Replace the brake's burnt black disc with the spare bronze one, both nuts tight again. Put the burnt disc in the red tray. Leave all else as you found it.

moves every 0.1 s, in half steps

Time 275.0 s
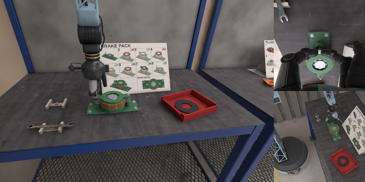C530 R457594399500600500497500600007t500484657i530610668m500515660r470609668e462417359

R501502497500534500500t500501500i500501500m500499500
R501502497500484500500t500499500m500501500
R501502497500436500500
R500504500500408500500t500498500m500501500
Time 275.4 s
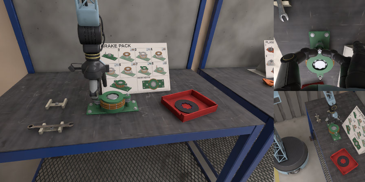C530 R457595399500600500480500598009t500484657i530611668m500516660r470609668e461417359

R499502498500394500500t500498500m500501500
R500500500500394500500t500496500m500503500
R500500500501394502500t500496500m500503500
R500500500501394502500t500497500m500503500e561516482
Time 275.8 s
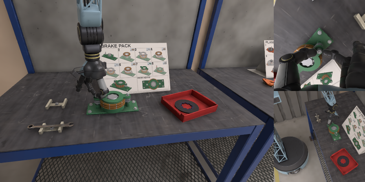C530 R457595399500600499418500558016t500480657i530611668m500519660r470610668e470419357

R502500499501394502500i500506495m500501500r500507495
R502500499502396499500t500502500i500514489m500498500r500515489
R501498502502398499500t500505501m500495501
R498500501500400500500
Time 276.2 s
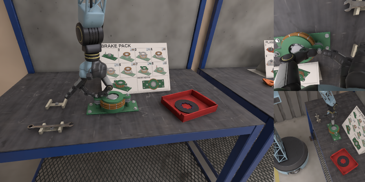C530 R457595399500600500401500488012t500482658i530624658m500517660r470623658e481422354

R500500500500406500500t500504500i500502498m500495500e555526480
R502500499501420502500t500499500m500494499
R500500500501462502500t500500499m500497498
R500502500500512500500t500502498i500495504m500494496r500497503
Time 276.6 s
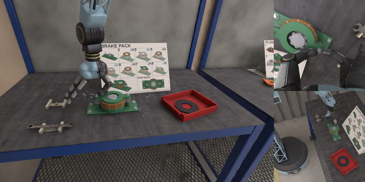C530 R457595399500600500415499448009t500483658i530624657m500515661r470624658e490426350

R500502500500558500500i500493506m500493496r500493506
R501500502500586500500t500504499i500492506m500492496r500492507
R500500500500600500500t500504499i500492506m500491496r500492506
R500500500499604498500t500504498i500492506m500490495r500492506
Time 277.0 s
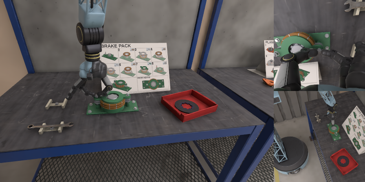C530 R457595399500600500400500505008t500484657i530615665m500515661r470615665e482422353

R500502500497606499500i500492505r500493505
R500502500498606501500i500492505r500492505
R502502499500606500500i500492505r500494504
R502502499499606498500i500492505r500494503
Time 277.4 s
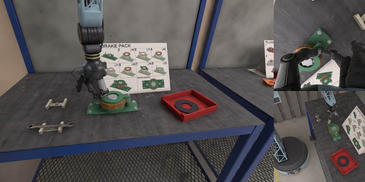C530 R457595399499600500430499572008t500483657i530605671m500515661r470606671e471419357

R502502499499606498500i500492505r500495503
R502502499497604499500
R501502497500596500500i500496502r500495502
R501500497500586500500
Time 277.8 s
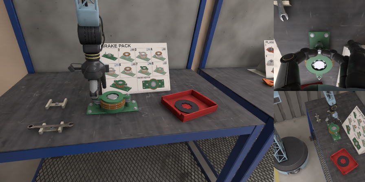C530 R457595399500600500494500600008t500483657i530598675m500515661r470600674e462417360

R501500497500556500500
R501502497498524501500i500499500r500496502
hold
Ri500498500
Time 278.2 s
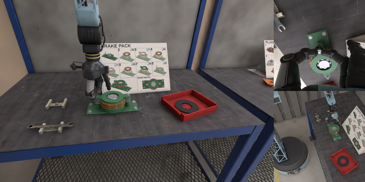C530 R457595399499600500513500599008t500483657i530596676m500515661r470596676e459417360

hold
R500500500500500500500
hold
hold
hold
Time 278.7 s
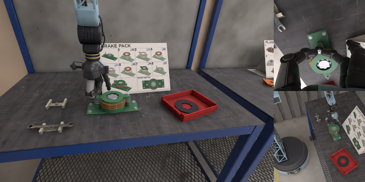C530 R457595399499600500513500599008t500483657i530594676m500515661r470595676e459417360

R499500498500482500500t500503499m500493496
R501502497500462500500t500501500m500498499
R501502497500432500500t500499500m500501500
R501502497500410500500
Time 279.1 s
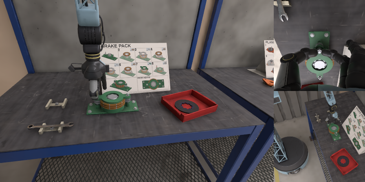C530 R457595399499600500488500599009t500483657i530595676m500516661r470595676e462417360

R499502498500396500500t500498500m500501500
R500500500500394500500t500498500m500501500
R500500500502394499500t500496500i500502499m500503499r500502499
R500500500501396502500m500504499
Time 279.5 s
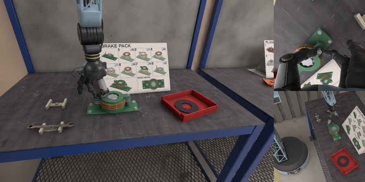C530 R457595399500600500418500558015t500480657i530595675m500518660r470596676e470419357

R500500500501396502500t500498500i500505498r500505497
R503498501501396502500t500502501i500529482m500497500r500529481e560518480
R501498502502396499500t500505501i500528482m500495500
R500500500502400499500m500495500e554522481
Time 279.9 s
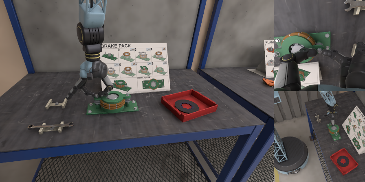C530 R457595399500600500401500487012t500482658i530622660m500517660r470622660e481422354

R497500499500406500500t500504500m500495500
R502500499501420502500t500499500m500495500
R501500502501462502500t500500499i500501499m500497498
R500502500500510500500t500501498i500499501m500494496r500497503
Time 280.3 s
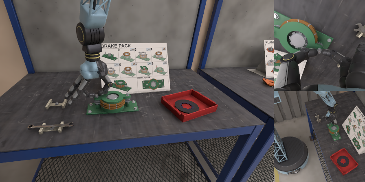C530 R457595399499600500415499448009t500483657i530622659m500515661r470625657e489425351

R498502501500558500500t500502498i500495504r500493506
R501500502500586500500t500504498i500493506m500492496r500491508
R500500500499602498500i500492506r500492506
R500500500499606498500t500505499i500492506m500491496r500492506
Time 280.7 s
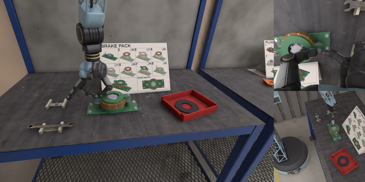C530 R457595399500600500400500505008t500483657i530614666m500515660r470613667e481422354

R500500500498606501500i500493505r500494504
R502500499498604501500i500493505r500498501
R502502499499604498500t500504498i500494504e453490515
R500502500499606498500i500497502m500490495r500503498
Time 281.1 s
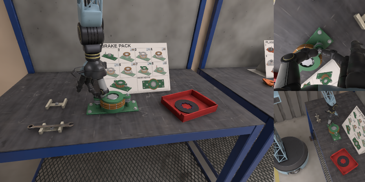C530 R457595399500600500430500572008t500484657i530607671m500515661r470604673e471419357

R499502498500606500500
R499502498500604500500
R499502498497596499500
R499502498497586499500t500503499i500499500m500492496r500503498
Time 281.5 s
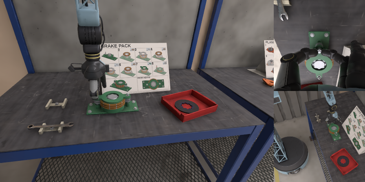C530 R457595399500600500487500599008t500484657i530606671m500515661r470605672e462417359

R499502498500544500500t500501499m500497498r500501499
R499502498500494500500t500499500i500501500m500501500r500500501
R499502498500444500500
R499502498500412500500m500501500r500502499
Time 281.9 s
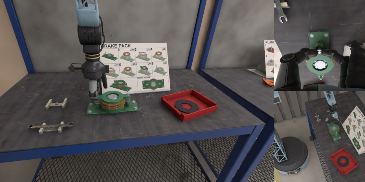C530 R457595399500600500484500599010t500483657i530607671m500516661r470604673e461417360

R500500500500396500500t500498500m500501500
R502500499500394500500t500497500i500501500m500503500r500502499
R500500500501394502500t500495500m500505500
R500500500501394502500i500502498m500504500r500503498
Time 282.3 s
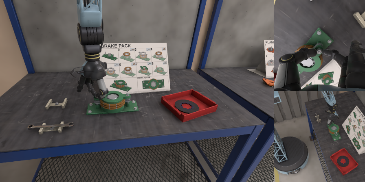C530 R457595399500600499421500561017t500479657i530607671m500520661r470606671e470419357

R503500501501394502500t500498501i500505496m500501500r500509494
R502500499502396499500t500502501i500518486m500498499r500518486
R500500500502398499500t500506501m500494499e552520482
R498500501500400500500
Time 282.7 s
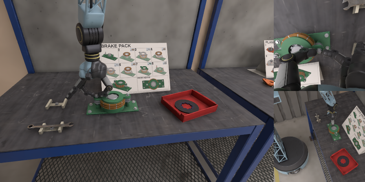C530 R457595399500600500400500491013t500481658i530621660m500517660r470622659e481422354

R503500501500406500500m500495500
R501498502501414502500t500498500m500499500
Rt500500499m500496498
R499500498500500500500t500502498i500496503m500493496r500496503
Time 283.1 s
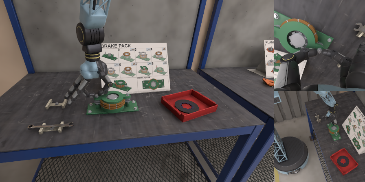C530 R457595399500600500415499447010t500482658i530624658m500516660r470624657e489426351

R500500500500550500500t500504497i500492507m500491495r500492507
R500500500500582500500t500502498m500494497
R500502500500598500500t500502500i500492506m500496499r500492506e459482516
R500502500500604500500i500496503r500496503
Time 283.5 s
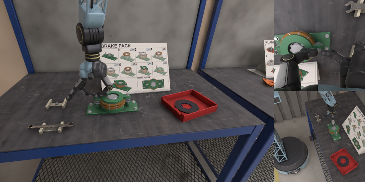C530 R457595399500600500400500501007t500483657i530614666m500514659r470615665e483423353

R500502500499606498500i500499501
R500502500497606499500i500498501r500498501
R500502500498606501500i500499500
R502502499500606500500
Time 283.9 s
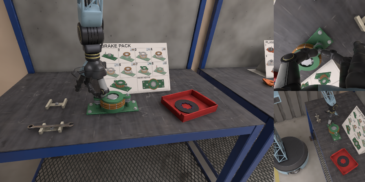C530 R457595399499600500427500569007t500484657i530612667m500514659r470612667e473419357

R502502499499606498500i500497502r500497502
R499502498499606498500
R499504498500600500500
R501504497500590500500
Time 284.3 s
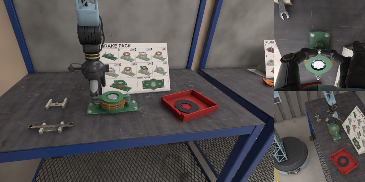C530 R457595399500600500483500599007t500484657i530610668m500514659r470610668e462417359

R501502497498564501500
R499502498498530501500
R499502498500508500500
hold
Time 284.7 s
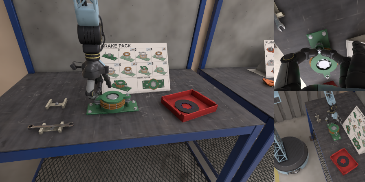C530 R457594399500600500513500599007t500484657i530609669m500514660r470609669e459417360

hold
R499504498500482500500t500501500m500497499
R502504499500462500500t500501500m500499500
R502504499500432500500t500499500m500501500
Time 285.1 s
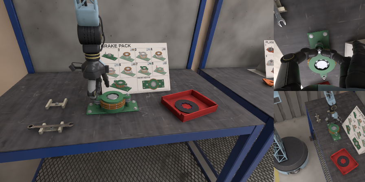C530 R457595399500600500497500600007t500484657i530609669m500514659r470609669e460417360

R500502500500408500500e547512490
R499502498500394500500t500498500m500501500
R502502499500392500500m500501500
R500502500501392502500t500496500m500504500
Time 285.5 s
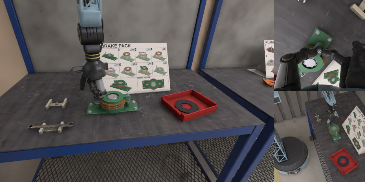C530 R457595399500600500431500572011t500482657i530609669m500516660r470609669e469418358

R500500500501394502500m500504500
R500500500500394500500i500502499r500502499
R500500500500396500500t500503501i500515488m500498501r500515488
R498500501500398500500t500506501m500496501
